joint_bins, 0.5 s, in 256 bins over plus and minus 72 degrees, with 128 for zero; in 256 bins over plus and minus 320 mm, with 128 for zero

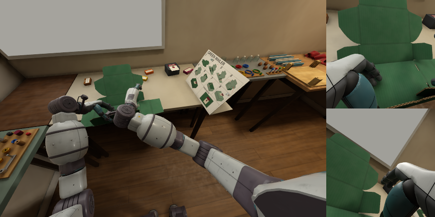R joints 50 9 -56 107 -39 -89 64, 716 71 102, 57 -16 -81, 77 -23 59, 119, tips 24 -11 153, 30 130 154, 6 130 155. L joints 35 14 10 106 42 -97 24, 660 251 39, -19 -59 -78, -95 -7 29, 83, tips 21 -3 153, 30 -109 155, 9 -103 153. Torso joints 503. Base. Head -10 50. Camera 174 -11 618, 63 -11 -77, -17 -98 0

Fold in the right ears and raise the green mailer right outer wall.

107 160 130 143 87 192 161 255 126 127 128 128 128 128 128 128 128 128 128 128 127 128 128 128 176 128 128 128 128 128 128 128 128 128 128 128 128 128 128 128
